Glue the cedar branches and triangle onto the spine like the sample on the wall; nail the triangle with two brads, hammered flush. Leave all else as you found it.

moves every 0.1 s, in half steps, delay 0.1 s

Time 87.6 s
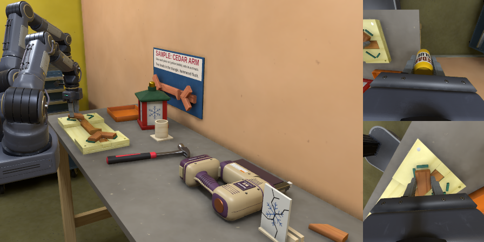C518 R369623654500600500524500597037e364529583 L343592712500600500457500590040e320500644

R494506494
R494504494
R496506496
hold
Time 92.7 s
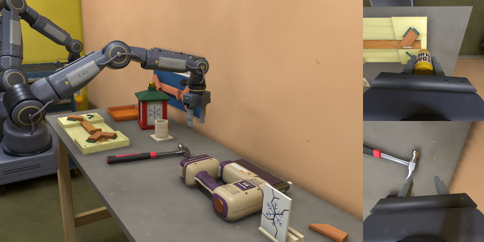C518 R518604570500600500574500567056e444533544 L368596672500600500457500590040e319493631

R512498492500502500500 L439484595
L439484595
L445484585
R498498498 L451486573
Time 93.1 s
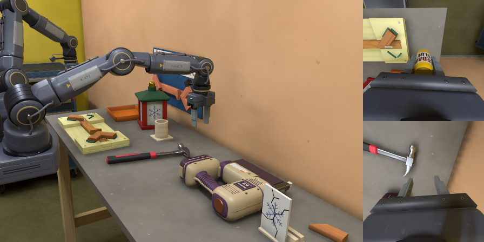C518 R521604568500600500575500566056e447538543 L356593691500600500457500590040e319494635

L465488551
L480492530
L490496512
hold
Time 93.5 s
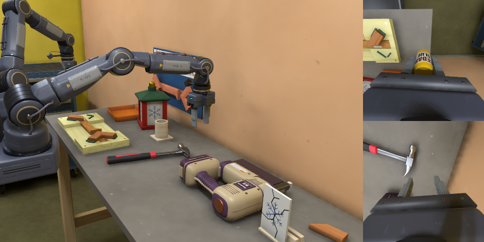C518 R521604568500600500575500566056e447538543 L350592701500600500457500590040e319496639

hold
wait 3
R496500498 L500496498
hold
L500496496
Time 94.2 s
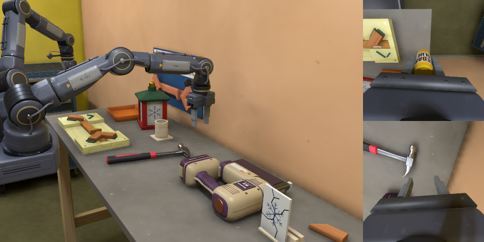C518 R521604568500600500575500566056e447538543 L350592701500600500457500590040e319496639

L500498496
hold
R498498498
B500496500
B500490500
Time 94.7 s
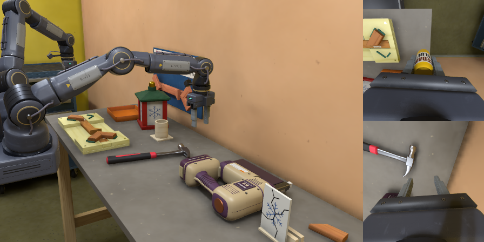C518 R521604568500600500575500566056e447538543 L350592701500600500457500590040e319496639

B500482500
B500475500
B500467500
B500460500
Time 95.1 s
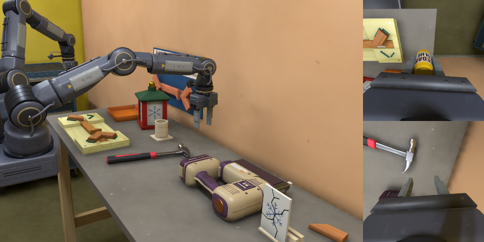C518 R524604563500600500575500566056e450538537 L353592696500600500457500590040e323496633

B500453500
B500448500
B500442500
B500437500
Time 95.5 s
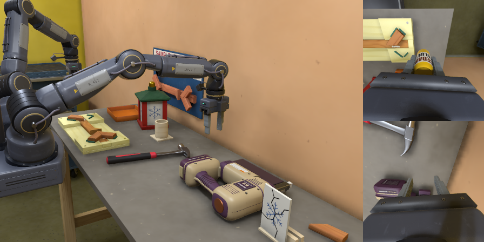C518 R534604547500600500575500566056e460538521 L363592680500600500457500590040e332496617

B499433500
B499429500
B500427500
B500425500
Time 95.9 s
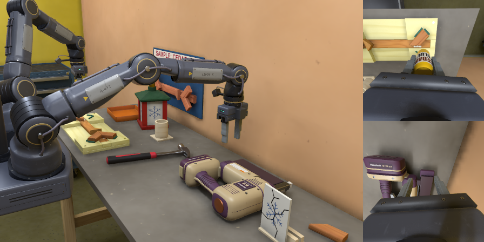C518 R547604524500600500575500566056e474538498 L377592657500600500457500590040e346496594

B500423500
B500424500
B500424500
B500426500
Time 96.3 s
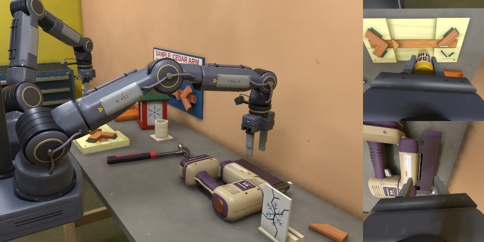C518 R564604497500600500575500566056e490538472 L393592630500600500457500590040e363496568

B500427500
B500430500
B499433500
B499439499
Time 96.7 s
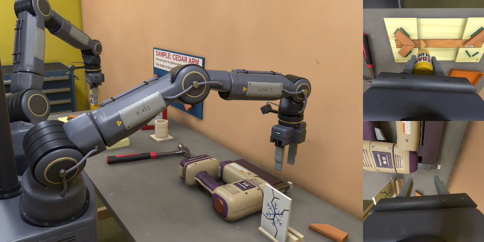C518 R579604472500600500575500566056e506538446 L409592604500600500457500590040e378496542

B500443499
B500449500
B500454501
B500462500
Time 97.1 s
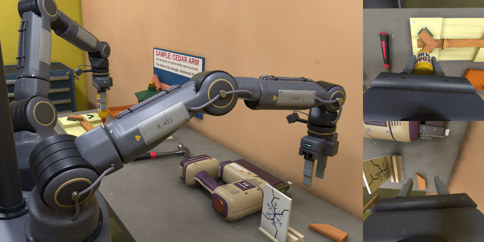C518 R592604451500600500575500566056e518538425 L421592584500600500457500590040e391496521

B500469500
B500476500
B500483500
B500490500
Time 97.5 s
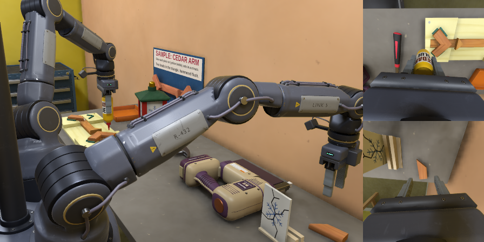C518 R599604439500600500575500566056e525538414 L428592572500600500457500590040e398496510

hold
hold
hold
hold
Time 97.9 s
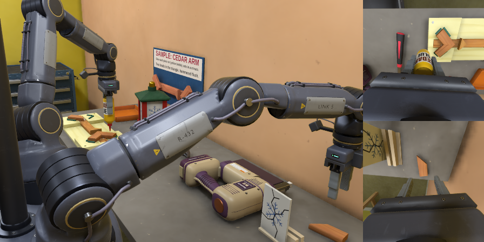C518 R600604437500600500575500566056e526538412 L429592570500600500457500590040e399496508

hold
R498512496
R500526494
R500548492500498500500
